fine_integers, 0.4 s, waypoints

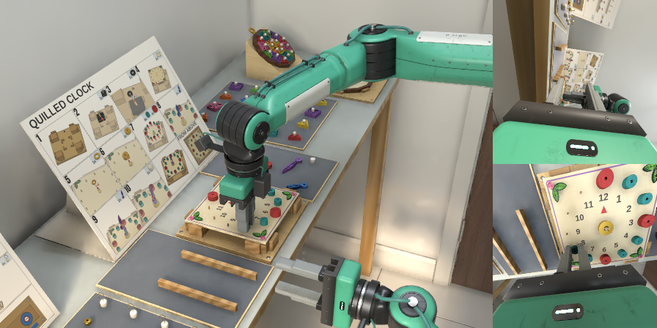R 599 72 49, 0 0 -100, 0 -100 0, 13. L 476 189 59, 100 1 1, -1 1 100, 44. Base. Camera 207 874 768, 36 -75 -55, -91 -42 -3
59896,7247,4853,-31380,27,-72,1315,47607,18854,5934,11980,12113,12122,4425,0,0,0

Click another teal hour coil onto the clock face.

59932,7293,4663,-31321,-106,-20,17,47610,18777,5936,12048,12096,12096,4425,-5,-3,1
